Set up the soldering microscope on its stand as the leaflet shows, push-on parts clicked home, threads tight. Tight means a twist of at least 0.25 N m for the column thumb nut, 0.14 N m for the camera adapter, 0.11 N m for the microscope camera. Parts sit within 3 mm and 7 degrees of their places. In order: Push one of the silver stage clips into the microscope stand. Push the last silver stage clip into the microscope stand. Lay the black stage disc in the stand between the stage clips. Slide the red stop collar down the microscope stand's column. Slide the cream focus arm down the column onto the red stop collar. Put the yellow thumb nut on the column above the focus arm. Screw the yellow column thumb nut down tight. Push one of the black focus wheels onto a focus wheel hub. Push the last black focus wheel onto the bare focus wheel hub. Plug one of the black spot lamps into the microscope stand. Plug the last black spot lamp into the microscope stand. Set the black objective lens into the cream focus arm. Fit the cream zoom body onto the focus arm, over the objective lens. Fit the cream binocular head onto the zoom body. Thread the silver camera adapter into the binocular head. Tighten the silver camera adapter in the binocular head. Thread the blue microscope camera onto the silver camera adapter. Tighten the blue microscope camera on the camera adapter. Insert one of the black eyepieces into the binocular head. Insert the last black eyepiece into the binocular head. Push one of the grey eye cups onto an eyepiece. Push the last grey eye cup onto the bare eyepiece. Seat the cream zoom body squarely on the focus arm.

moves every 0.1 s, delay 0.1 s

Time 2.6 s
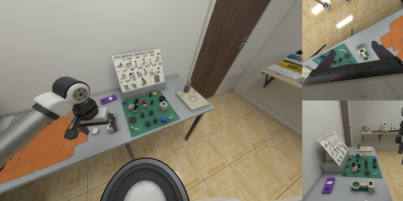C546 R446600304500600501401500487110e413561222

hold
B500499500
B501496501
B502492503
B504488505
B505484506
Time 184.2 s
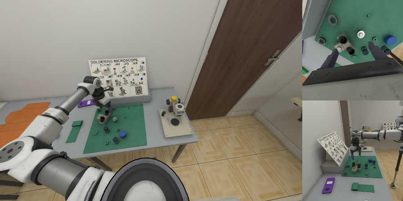C546 R419636362500600500589500455091e411577272

R475516502500485500500
R489518502500493500500
R497513501
hold
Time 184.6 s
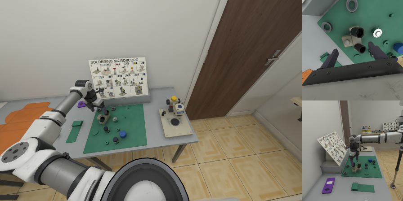C546 R407643363501600500598499478091e411580272

hold
hold
R500508500
R500516500
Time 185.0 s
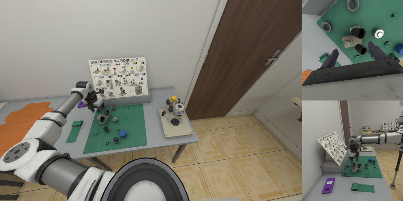C546 R407644363500600500598500478091e411581272

R500520500500501500500e501513499
R500519500e501512499
R500517500e501510499
R500516500e502510501
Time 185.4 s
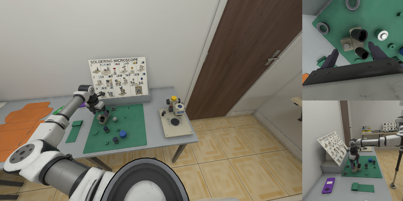C546 R407651363500600500597500477091e412584272

R500515500e502509501
R500514500e501505501
R500515500e501507501
R500513501
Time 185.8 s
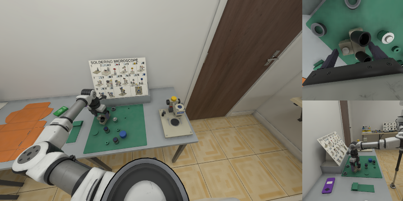C546 R407658363500600500597500477091e412589272

R500508500
R500503500
hold
R500500500500500500460
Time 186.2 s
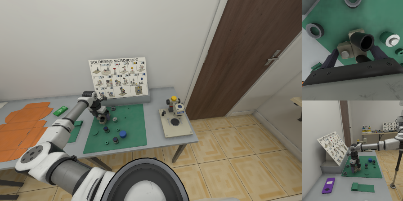C546 R407661363500600500597500477091e413590273

R500500500500500500460
R500500500500500500460
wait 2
R500500500500500500460
R500500500500500500490
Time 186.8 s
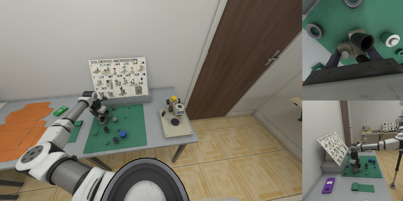C546 R407661363500600500597500477073e413590273

R500500500500500500490
R500500500500500500490
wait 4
R500489500
R502478500
R510466499500502500500
R521461498500506500500
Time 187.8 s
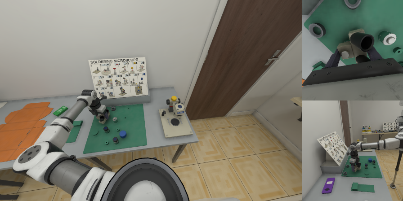C546 R407657363500600500597500477073e412588272

R538465498500510500500
R552472497500513500500
R559476497500515500500
R560477496499515499500
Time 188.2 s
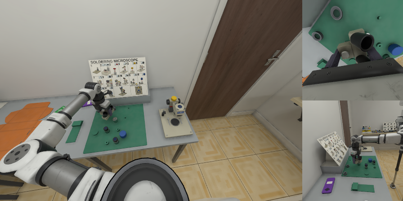C546 R422643362499600501594501465073e411581271

R560478496499515499500
R560479496500515499500e505493516
R560478497500515500500e506493519
R560478497500515500500
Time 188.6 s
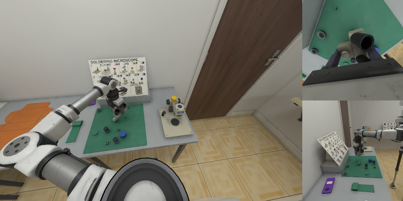C546 R447634360500600501584501445073e412576276

R560478497500515500500
R560479496500515499500
R559478497500515499500
R559478497499515499500
